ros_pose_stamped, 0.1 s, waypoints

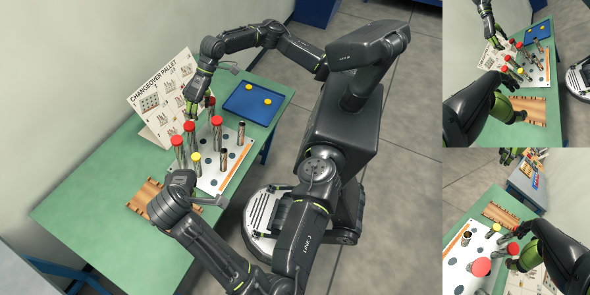R 480 71 308, 0 0 -100, 22 98 0, 54, tips 15 12 124, 23 81 125, 7 81 126, -10 40 66, -22 39 60. L 353 387 336, 0 0 -100, -42 91 -1, 52, tips 15 -14 124, 24 -80 125, 6 -80 125, -10 -40 66, -22 -39 59. Base. Camera 164 597 977, 23 -51 -83, -92 -40 0
right_pose: {position: {x: 0.4802, y: 0.0709, z: 0.3082}, orientation: {x: 0.109, y: 0.994, z: 0.000, w: 0.000}}
right_gripper: {position: 0.0545}
right_thumb: {thumb_x: 0.0147, thumb_y: 0.0119, thumb_z: 0.1242}
right_index: {index_x: 0.0233, index_y: 0.0815, index_z: 0.1251}
right_middle: {middle_x: 0.0065, middle_y: 0.0813, middle_z: 0.1255}
right_ring: {ring_x: -0.0099, ring_y: 0.0399, ring_z: 0.0663}
right_little: {little_x: -0.0216, little_y: 0.0395, little_z: 0.0595}
left_pose: {position: {x: 0.3527, y: 0.3870, z: 0.3364}, orientation: {x: -0.215, y: 0.977, z: -0.003, w: 0.002}}
left_gripper: {position: 0.0516}
left_thumb: {thumb_x: 0.0150, thumb_y: -0.0135, thumb_z: 0.1245}
left_index: {index_x: 0.0236, index_y: -0.0799, index_z: 0.1252}
left_middle: {middle_x: 0.0061, middle_y: -0.0803, middle_z: 0.1250}
left_ring: {ring_x: -0.0096, ring_y: -0.0404, ring_z: 0.0663}
left_little: {little_x: -0.0216, little_y: -0.0393, little_z: 0.0595}
base: {forward: 0.0000, left: 0.0000, turn_left: 0.000}

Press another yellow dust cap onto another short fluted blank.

right_pose: {position: {x: 0.4859, y: 0.0420, z: 0.3044}, orientation: {x: 0.097, y: 0.995, z: -0.002, w: -0.001}}
right_gripper: {position: 0.0544}
right_thumb: {thumb_x: 0.0148, thumb_y: 0.0118, thumb_z: 0.1242}
right_index: {index_x: 0.0232, index_y: 0.0816, index_z: 0.1251}
right_middle: {middle_x: 0.0065, middle_y: 0.0816, middle_z: 0.1246}
right_ring: {ring_x: -0.0099, ring_y: 0.0398, ring_z: 0.0663}
right_little: {little_x: -0.0216, little_y: 0.0395, little_z: 0.0593}
left_pose: {position: {x: 0.3529, y: 0.3877, z: 0.3360}, orientation: {x: -0.215, y: 0.977, z: -0.001, w: 0.002}}
left_gripper: {position: 0.0520}
left_thumb: {thumb_x: 0.0151, thumb_y: -0.0132, thumb_z: 0.1237}
left_index: {index_x: 0.0233, index_y: -0.0800, index_z: 0.1247}
left_middle: {middle_x: 0.0067, middle_y: -0.0806, middle_z: 0.1256}
left_ring: {ring_x: -0.0096, ring_y: -0.0404, ring_z: 0.0664}
left_little: {little_x: -0.0215, little_y: -0.0393, little_z: 0.0595}
base: {forward: 0.0002, left: 0.0000, turn_left: 0.000}
